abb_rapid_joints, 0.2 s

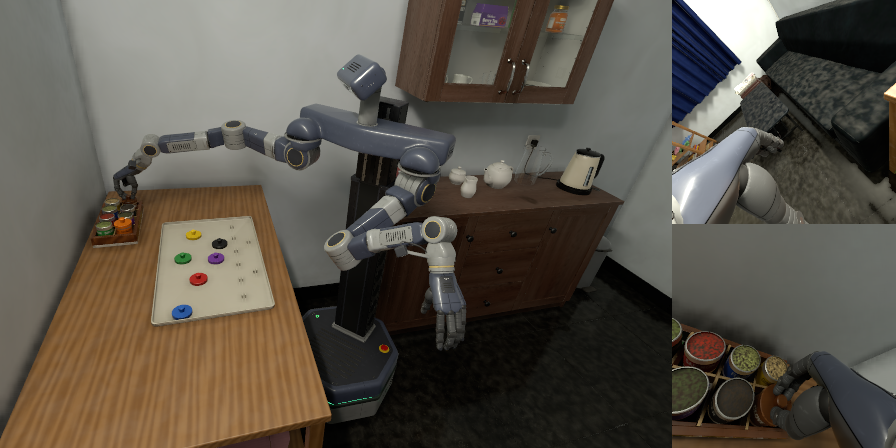R joints 84 89 -101 36 87 -47 18, 373 -814 88, 1 0 -100, 47 -88 0, 14, tips 15 31 124, 24 59 125, 6 61 125, -10 43 56, -22 42 51. L joints -20 61 66 116 -46 -94 -36, 421 415 146, 0 -1 -100, -77 -64 0, 96, tips 15 12 123, 21 -106 124, 4 -106 125, -13 -107 122, -28 -104 102. Torso joints 520. Base. Camera 1164 497 817, -77 -39 -50, -50 86 9
T_ROB_R: MoveAbsJ [84.2,88.8,-100.6,36.1,87.4,-46.7,18.1], vmax, fine, tool0;
T_ROB_R: g_MoveTo 13.6;
T_ROB_R: Set_thumb [15.2,31.1,124.4];
T_ROB_R: Set_index [24.0,58.7,125.4];
T_ROB_R: Set_middle [5.6,60.6,125.0];
T_ROB_R: Set_ring [-10.0,43.2,56.1];
T_ROB_R: Set_little [-21.9,42.3,51.0];
T_ROB_L: MoveAbsJ [-19.8,61.0,65.9,116.1,-45.8,-94.0,-36.2], vmax, fine, tool0;
T_ROB_L: g_MoveTo 96.0;
T_ROB_L: Set_thumb [15.0,12.0,123.1];
T_ROB_L: Set_index [21.1,-105.7,124.2];
T_ROB_L: Set_middle [4.0,-106.2,125.3];
T_ROB_L: Set_ring [-12.5,-106.9,121.5];
T_ROB_L: Set_little [-28.1,-104.4,102.2];
Set_torso [519.6];
Set_base [0.0,0.0,0.0];

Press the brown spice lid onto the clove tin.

T_ROB_R: MoveAbsJ [85.3,90.3,-100.1,38.2,87.1,-48.0,19.1], vmax, fine, tool0;
T_ROB_R: g_MoveTo 27.9;
T_ROB_R: Set_thumb [15.2,22.1,124.4];
T_ROB_R: Set_index [24.0,71.7,125.4];
T_ROB_R: Set_middle [5.6,70.6,125.0];
T_ROB_R: Set_ring [-10.0,41.2,59.1];
T_ROB_R: Set_little [-20.9,40.2,54.0];
T_ROB_L: MoveAbsJ [-19.6,61.0,65.9,116.1,-45.7,-94.0,-36.3], vmax, fine, tool0;
